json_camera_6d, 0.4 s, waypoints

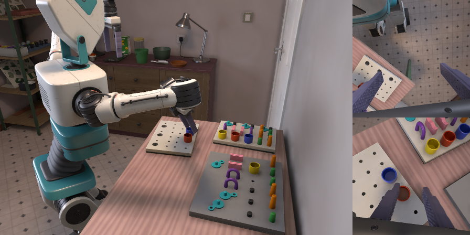R 69 47 1346, 38 68 63, 56 37 -74, 51. L -304 -319 1392, 0 89 45, -56 -37 74, 128. Camera 1555, 0 -89 -45
{"right": {"position": [0.069, 0.047, 1.346], "rotation": [0.732, -0.637, 0.240, 0.565, 0.371, -0.737], "gripper": 0.051}, "left": {"position": [-0.304, -0.319, 1.392], "rotation": [-0.830, 0.252, -0.498, -0.558, -0.369, 0.743], "gripper": 0.128}}

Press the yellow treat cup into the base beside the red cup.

{"right": {"position": [0.192, 0.097, 1.246], "rotation": [0.774, -0.604, 0.191, 0.495, 0.389, -0.777], "gripper": 0.054}, "left": {"position": [-0.304, -0.318, 1.392], "rotation": [-0.829, 0.253, -0.499, -0.559, -0.369, 0.742], "gripper": 0.128}}
